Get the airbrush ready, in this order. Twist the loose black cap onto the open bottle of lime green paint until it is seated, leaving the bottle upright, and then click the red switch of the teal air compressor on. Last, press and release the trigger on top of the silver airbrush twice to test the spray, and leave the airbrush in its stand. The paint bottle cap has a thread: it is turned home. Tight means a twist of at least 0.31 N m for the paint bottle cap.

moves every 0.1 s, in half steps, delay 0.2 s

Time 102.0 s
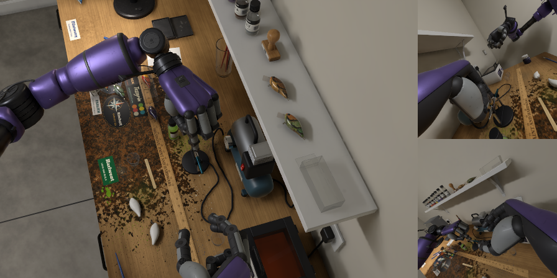C559 R500768345467542585593499536050t526543718i542620720m511621720r483571616l463568605e518776159 L495812431523585453446551567000t537423640i530418717m510424630r483429616l461432604e354795452

L497516500e525510493
L497518500
hold
hold
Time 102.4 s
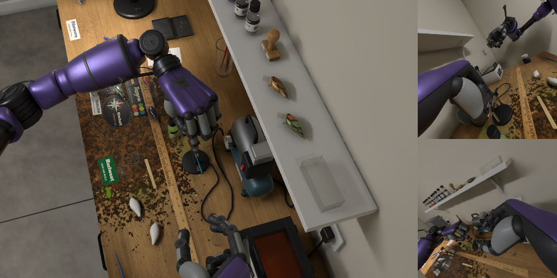C559 R500768345467542585593499536050t526543718i542620720m511621720r483571616l463568605e518776159 L494814431524585452446552566000t537423640i530415718m510424630r483429615l461432604e353795452

L497504497i500502499
L498494496
L498488496i500503499
L497482497
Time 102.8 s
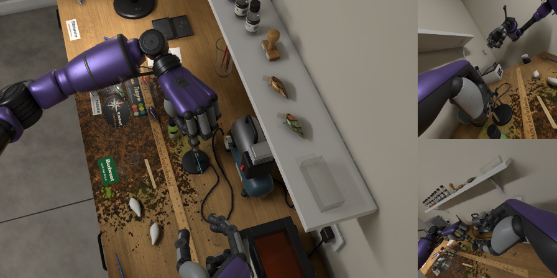C559 R500768345467542585593499536050t526543718i542620720m511621720r483571616l463568605e518776159 L494813431523585452446552566000t537423640i530416718m510424630r483429615l461432604e354794452

L491460498i500503499
L483440495i500499500
L458430489
L435432482e464470510
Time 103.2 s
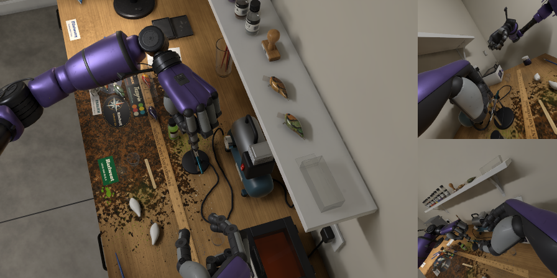C559 R500768345467542585593499536050t526543718i542620720m511621720r483571616l463568605e518776159 L493806430523585453446552566000t537423640i531419717m510424630r483429616l461432604e353792453

L421442480i500499501
L420452478i499496502
L434466483i500501500
L450478490i500501500
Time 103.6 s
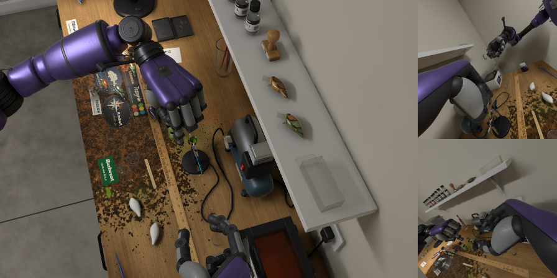C559 R500768345467542585593499536050t526543718i542620720m511621720r483571616l463568605e518776159 L479793426524586454446551567000t537423640i530415718m510424630r483429615l461432604e336781456

L470490497
L486500501
L493502502
hold
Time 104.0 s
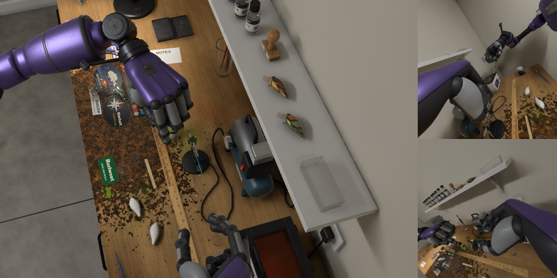C559 R500768345467542585593499536050t526543718i542620720m511621720r483571616l463568605e518776159 L473790424524585454446551566000t537423640i530418717m510424630r483429615l461432604e329776456

hold
hold
L492502500
hold
